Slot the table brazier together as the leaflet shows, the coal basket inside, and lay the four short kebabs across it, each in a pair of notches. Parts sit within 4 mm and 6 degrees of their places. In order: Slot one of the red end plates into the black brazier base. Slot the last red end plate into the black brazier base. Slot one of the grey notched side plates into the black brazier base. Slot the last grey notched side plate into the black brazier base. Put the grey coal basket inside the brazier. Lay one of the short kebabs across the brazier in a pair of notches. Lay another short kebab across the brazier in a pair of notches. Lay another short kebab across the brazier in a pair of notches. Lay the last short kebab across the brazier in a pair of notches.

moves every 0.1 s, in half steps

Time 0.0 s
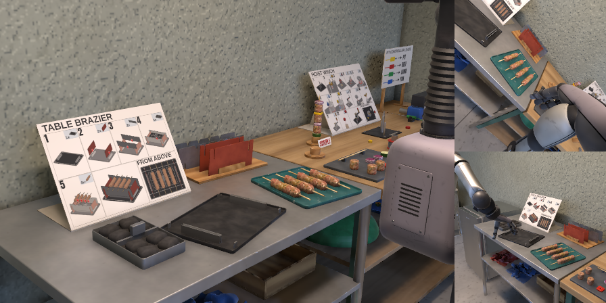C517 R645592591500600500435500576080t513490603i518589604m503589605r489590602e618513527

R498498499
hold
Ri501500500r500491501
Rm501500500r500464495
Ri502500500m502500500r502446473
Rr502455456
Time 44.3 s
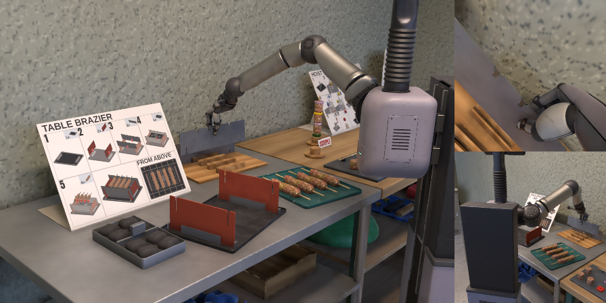C517 R493628709500600500433499574000t512533604i519542605m505542605r491536547e572548670

R534480395501478503500e522432464
R536480380501476503500e520428452
R535480372503474503500e516432446
R529482367501476503500e514442447
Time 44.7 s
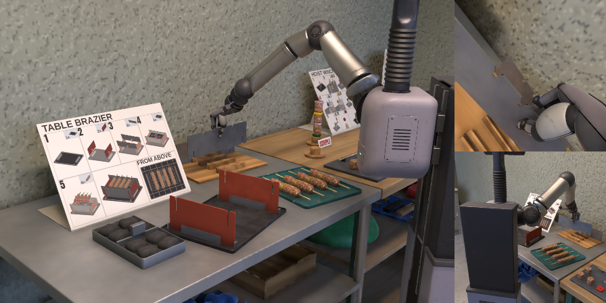C517 R497626691498600502424497565000t512533604i519542605m505542605r491536547e574536662

R521482363502480501500e513454455
R511482361502484501500
R502480362502486501500
R493480364
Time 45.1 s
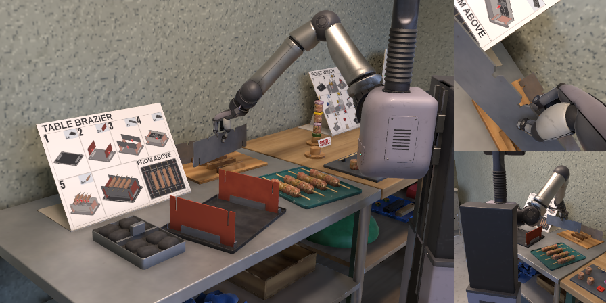C517 R499624669496600502417496556000t512533604i519542605m505542605r491536547e575529655

R484480365500494500500
R479482365
R477482364
R476482363500498500500
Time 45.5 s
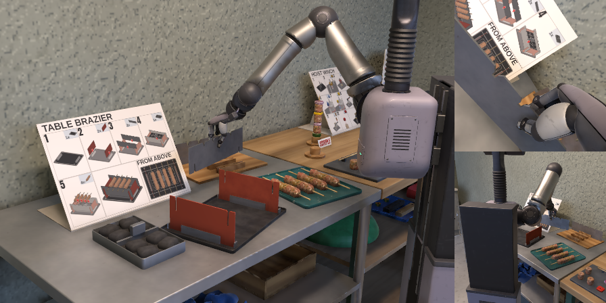C517 R496621647496600503416495554000t512533604i519542605m505542605r491536547e571526644

R476480363e469496435
R475480365499498502500e470500437
R475480365e470504437
R476480368499498502500t505530483i495484492m498484489r500501500e471508435
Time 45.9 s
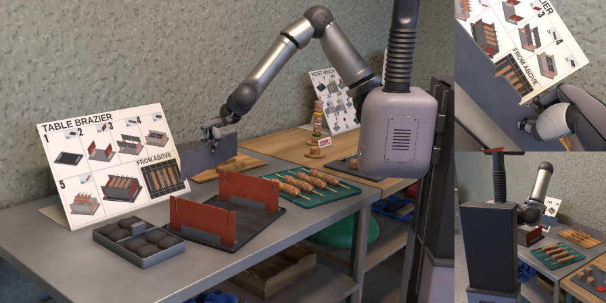C517 R491619625496600503416495554000t512533604i519542605m505542605r491536547e565526633

R477482371
R481486386498496499500
R485492407i494485493
R491502440
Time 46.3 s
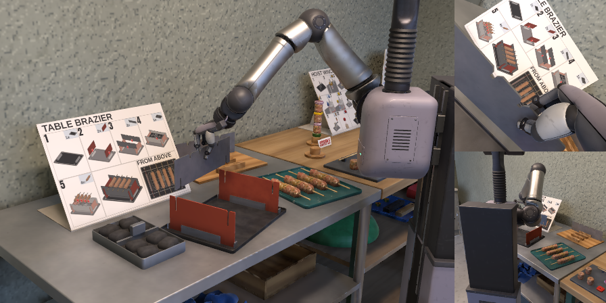C517 R487617606496600502415495552000t513533604i521542605m506542605r491537547e561528623

R496510468
R499510487
hold
hold
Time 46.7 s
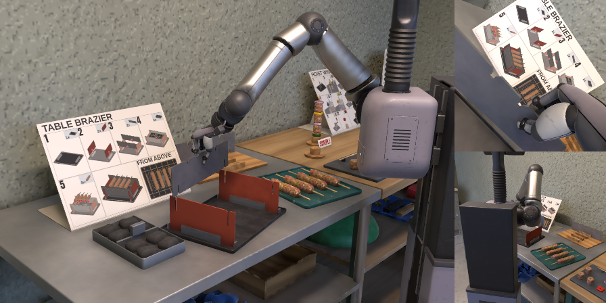C517 R486619602496600502415496552000t513533604i521542605m506542605r491537547e559529620

Rm498483488
hold
hold
hold
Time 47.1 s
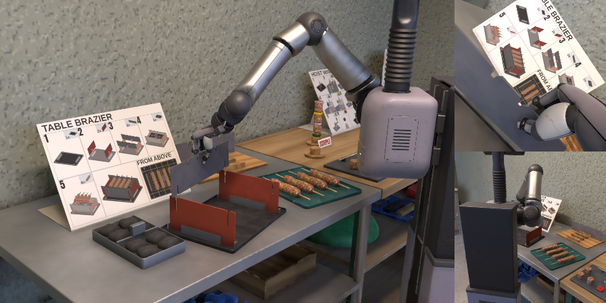C517 R486619602496600502415496552000t513533604i521542605m505542605r491537547e559529620

hold
hold
R502494501
hold
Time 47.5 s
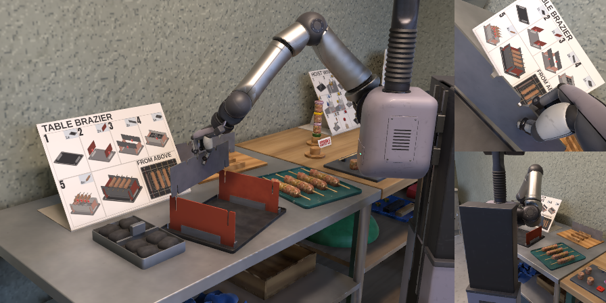C517 R486619602496600502415496552000t513533604i521542605m505542605r491537547e559529620

hold
hold
hold
R505502498505504504500
R508508497508506508500
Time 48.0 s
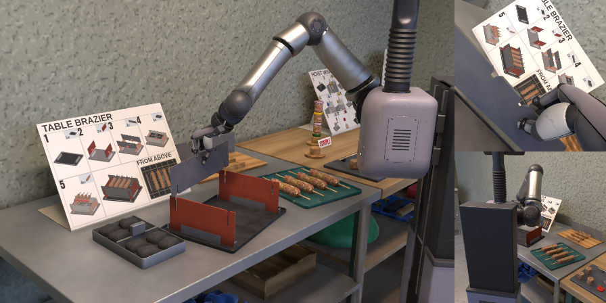C517 R486619603496600502415495552000t513533604i521542605m505542605r491537547e559529620

R508518497508506508500
R506524496504504506500
R503526497e486514487
R503524499t505530483i494484492
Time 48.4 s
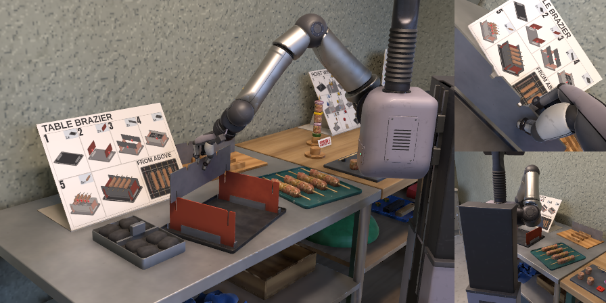C517 R486624602492600506417491555000t513533604i521542605m505542605r491537547e558531615

R503514499
hold
Ri495483491
hold
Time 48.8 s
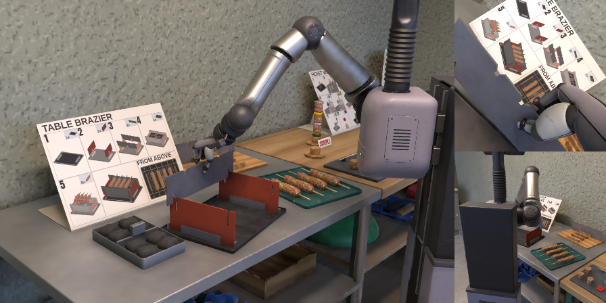C517 R486626602492600506417490554000t513533604i519542606m505542605r491537547e557532614

hold
R503496499502494501500
R503496499501490503500
R503496499501488503500
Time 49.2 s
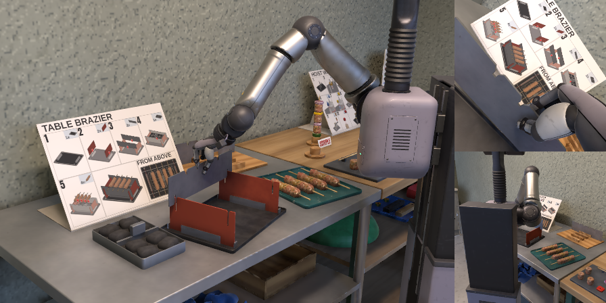C517 R486626602492599506415490552000t513533604i520542605m505542605r491537547e557532614

R503494499499488502500
R503494499500492500500
hold
hold
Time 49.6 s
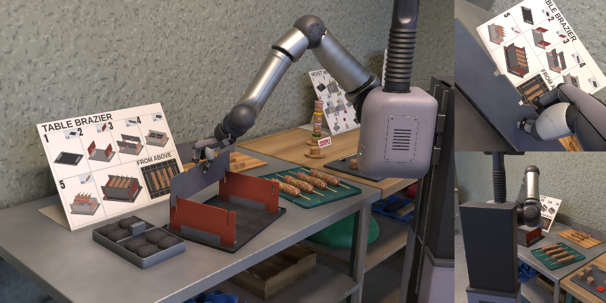C517 R486626602491599505413490548000t513533604i520542605m505542605r491537547e557531615

hold
R503496499
R503500499
R503504497501502503500
R503508497
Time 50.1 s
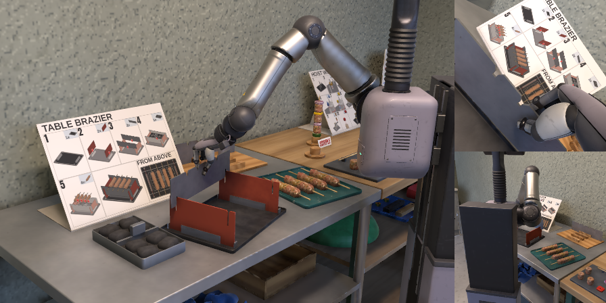C517 R486627602490599505413489548000t513533604i520542605m505542605r491537547e557531615

R503508497
R503508499
R503508499
hold
